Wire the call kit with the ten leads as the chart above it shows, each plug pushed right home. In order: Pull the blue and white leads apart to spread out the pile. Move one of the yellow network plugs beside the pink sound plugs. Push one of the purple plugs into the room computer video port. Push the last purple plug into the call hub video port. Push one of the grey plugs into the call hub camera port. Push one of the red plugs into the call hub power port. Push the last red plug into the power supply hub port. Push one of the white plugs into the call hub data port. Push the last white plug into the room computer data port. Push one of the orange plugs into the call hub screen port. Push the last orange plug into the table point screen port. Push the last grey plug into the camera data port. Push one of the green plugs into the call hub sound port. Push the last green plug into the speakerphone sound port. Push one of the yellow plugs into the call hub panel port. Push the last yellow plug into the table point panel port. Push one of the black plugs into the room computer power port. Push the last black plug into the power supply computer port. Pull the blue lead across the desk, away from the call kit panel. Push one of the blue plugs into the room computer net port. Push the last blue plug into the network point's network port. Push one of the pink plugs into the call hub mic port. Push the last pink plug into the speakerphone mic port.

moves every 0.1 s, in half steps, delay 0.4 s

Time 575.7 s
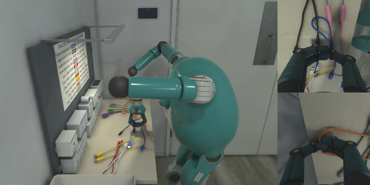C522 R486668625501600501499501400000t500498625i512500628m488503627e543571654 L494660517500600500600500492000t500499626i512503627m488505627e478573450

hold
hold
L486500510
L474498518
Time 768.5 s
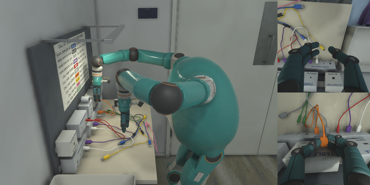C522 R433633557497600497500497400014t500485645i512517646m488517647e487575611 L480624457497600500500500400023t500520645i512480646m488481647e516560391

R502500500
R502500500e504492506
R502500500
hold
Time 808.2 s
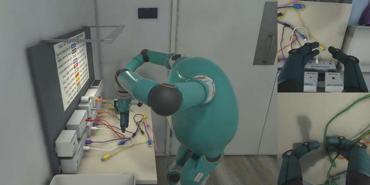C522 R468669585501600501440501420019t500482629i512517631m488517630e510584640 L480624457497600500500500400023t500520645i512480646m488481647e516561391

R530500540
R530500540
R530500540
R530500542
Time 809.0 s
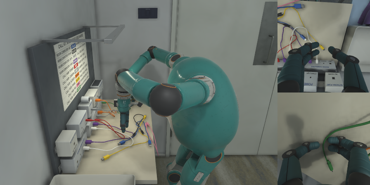C522 R480670600501600501440501420019t500482629i512517631m488517630e525579649 L480624457497600500500500400023t500520645i512480646m488481647e516561391

R492482490
R486468482
R488462486500494500500
R486472488500470502500
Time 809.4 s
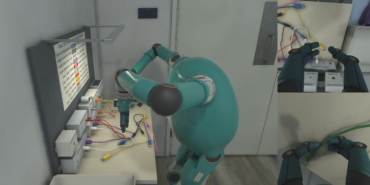C522 R486670608501600501440501420019t500482629i512517631m488517630e533575652 L480624457497600500500500400023t500520645i512480646m488481647e516561391

R480486486500446502500e482496492
R476494484502434502500
R476494484502430502500
R478494484500430502500
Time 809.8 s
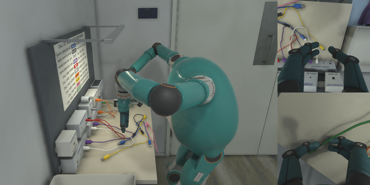C522 R484664606501600501442501419019t500482629i512517631m488517630e532573651 L480624457497600500500500400023t500520645i512480646m488481647e516561391

R476494484498432504500
R476494486498432504500
R476494484500430502500
R478494484500430502500
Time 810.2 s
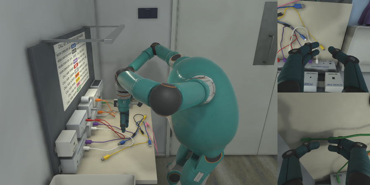C522 R479662603500600501483501401019t500482629i512517631m488517630e528574650 L480624457497600500500500400023t500520645i512480646m488481647e516561391

R480496486498436502500
R486498492498460502500
hold
hold
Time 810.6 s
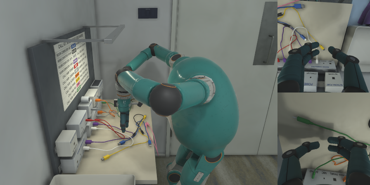C522 R474661599498600499534500406019t500482629i512517631m488517630e525575648 L480624457497600500500500400023t500520645i512480646m488481647e516561391

hold
hold
R504474504500508500500
R506452508500520500500e516470504
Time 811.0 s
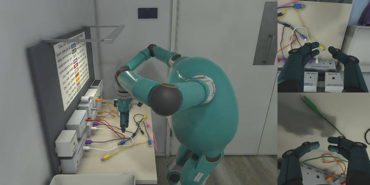C522 R471660597497600497561499421019t500482629i512517631m488517630e523576648 L480624457497600500500500400023t500520645i512480646m488481647e516561391

R508454512502540500500
R512472514500558500500
R514484518500566500500
R514490522500568500500
R516494524500568500500
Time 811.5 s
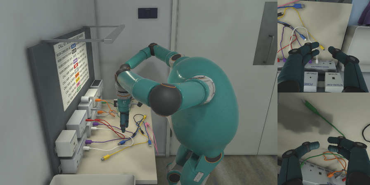C522 R472655598497600497555500417019t500482629i512517631m488517630e525573648 L480624457497600500500500400023t500520645i512480646m488481647e516561391

R518494524500568500500
R518496524500568500500
R516500524500568500500
R516502524500568500500
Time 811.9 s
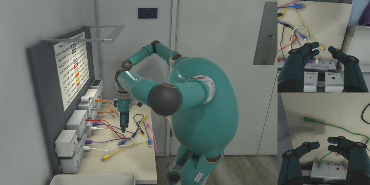C522 R475650602496600500512500401019t500482629i512517631m488517630e530570650 L480624457497600500500500400023t500520645i512480646m488481647e516561391

R516504522500566500500
R516506522500566500500
R516510522500568500500
R514516520500568498500
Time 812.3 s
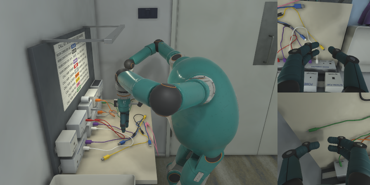C522 R478650607496600503462501407019t500482629i512517631m488517630e535568651 L480624457497600500500500400023t500520645i512480646m488481647e516561391

R512520518500568498500
R508524512500568500500e500500500
R506528508500568500500e492504498
R502528504500568500500e488508498
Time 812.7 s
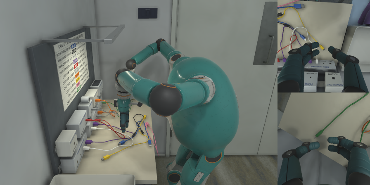C522 R482651612497600505422501437019t500482629i512517631m488517630e539567652 L480624457497600500500500400023t500520645i512480646m488481647e516561391

R502530502502564500500
R498516500502540502500
R500506500500514500500
hold
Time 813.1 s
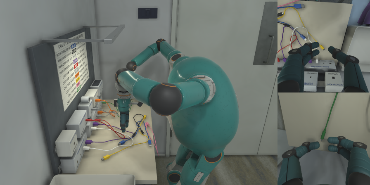C522 R484656615500600505402501483019t500482629i512517631m488517630e539567652 L480624457497600500500500400023t500520645i512480646m488481647e516561391

hold
hold
R500522496
R500546494
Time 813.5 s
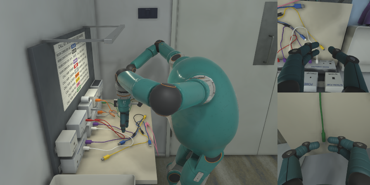C522 R484660615502600506401501513019t500482629i512517631m488517630e537569652 L480624457497600500500500400023t500520645i512480646m488481647e516561391

R500552494
R500540498
R500522498
R502508500
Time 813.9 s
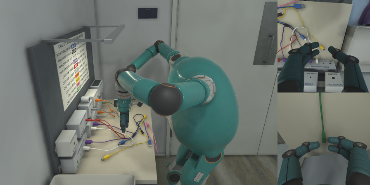C522 R484663615502600506401501513019t500482629i512517631m488517630e536570652 L480624457497600500500500400023t500520645i512480646m488481647e516561391

hold
hold
hold
Rt500505500i500495500m500495500
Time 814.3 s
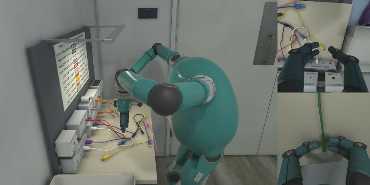C522 R484670614502600506401501513019t500482629i512517630m488517630e533574652 L480624457497600500500500400023t500520645i512480646m488481647e516561391

hold
Rm500495500
Rt500503500i500496500m500495500
Rt500498500i500496500m500495500
Rt500502498i500498499m500498498
Rt500510493i500493496m500492495
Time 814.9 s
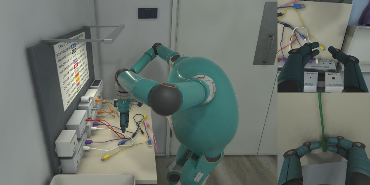C522 R484670614502600506401501513012t500485629i512513630m488514631e533574652 L480624457497600500500500400023t500520645i512480646m488481647e516561391

Rt500518487i500488492m500488491
Rt500517488i500487492m500487492
Rt500514492i500488494m500488494
Rt500512493i500489494m500490495
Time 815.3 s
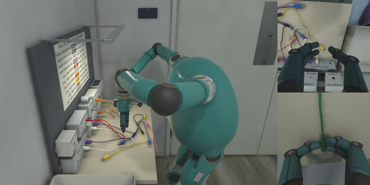C522 R484670614502600506401501513008t500485629i512510630m488510631e533574652 L480624457497600500500500400023t500520645i512480646m488481647e516561391

hold
Rm500489495
R500486500500492500500
R500460500500480500500
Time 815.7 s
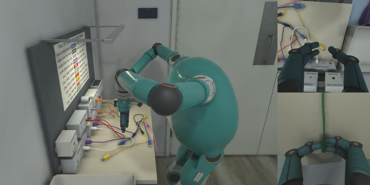C522 R484670614502600506401501513004t500489628i512510629m488510629e533574652 L480624457497600500500500400023t500520645i512480646m488481647e516561391

R498440500500462500500
R498436500500444500500
R492440502500436500500
R482446502498434500500t500514491i500487492m500488493
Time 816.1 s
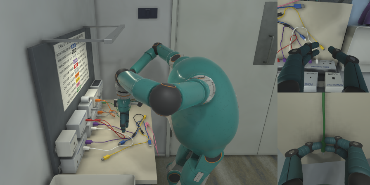C522 R484668614502600506400501509004t500488628i512510630m488509630e533574652 L480624457497600500500500400023t500520645i512480646m488481647e516561391

R466454502500432500500t500516489i500485491m500486492
R452466504500432500500t500518488i500484490m500485491
R446474504500432498500
R442478504500432498500e470502492
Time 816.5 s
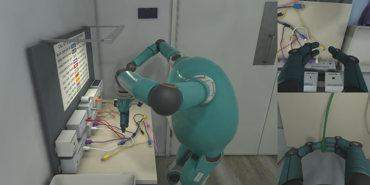C522 R483655614499600505405501468004t500488628i512510630m488509630e538568652 L480624457497600500500500400023t500520645i512480646m488481647e516561391

R442480504500432500500i500484489
R442480504500432502500
R444480504500432502500
R442480506500432500500
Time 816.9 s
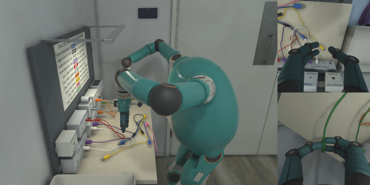C522 R473648615498600504432501426004t500489628i512510630m488509630e535567651 L480624457497600500500500400023t500520645i512480646m488481647e516561391

R438480507502440500500
R428478505502452502500
R428476505500470502500
R436478505500488500500e452504472
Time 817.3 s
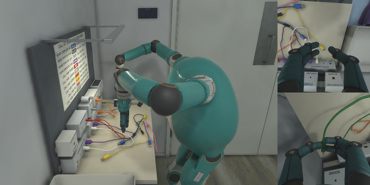C522 R460643616496600501476500403004t500489628i512510630m488509630e528569649 L480624457497600500500500400023t500520645i512480646m488481647e516561391

R454484502e464498476
hold
R496498502
hold
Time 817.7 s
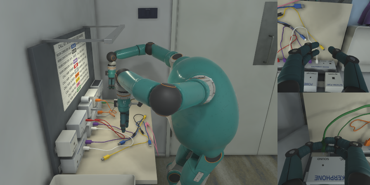C522 R446639617496600500506500400004t500489628i512510630m488509630e518572644 L480624457497600500500500400023t500520645i512480646m488481647e516561391

hold
hold
R490500500500498498500
R482500500500498494500
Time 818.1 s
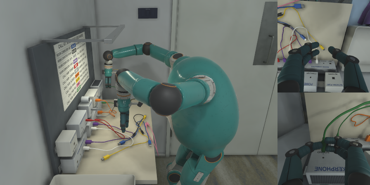C522 R441637617496600500506500400004t500489628i512510630m488509630e514571641 L480624457497600500500500400023t500520645i512480646m488481647e516561391

R482500498500498494500
R486500500
R488498500
R490498500t500517488i500483488
hold
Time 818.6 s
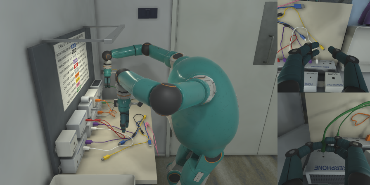C522 R439637617498600500507500400004t500489628i512510630m488509630e511572640 L480624457497600500500500400023t500520645i512480646m488481647e516561391

hold
R496500500
hold
hold
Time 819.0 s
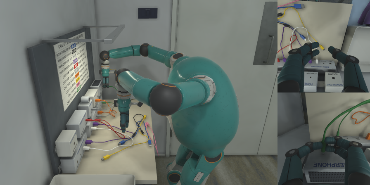C522 R437637617499600500507500400004t500489628i512510630m488509630e509573638 L480624457497600500500500400023t500520645i512480646m488481647e516561391

R490500500
R486500500
R482498500
R482498500
R478500500
R476500500
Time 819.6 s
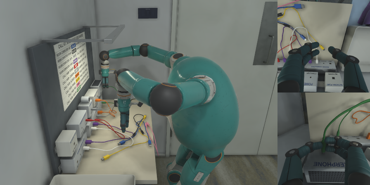C522 R436637617499600500507500400004t500489628i512510630m488509630e508573638 L480624457497600500500500400023t500520645i512480646m488481647e516561391

R482500500
Rt500518487i500484490m500484490
hold
hold
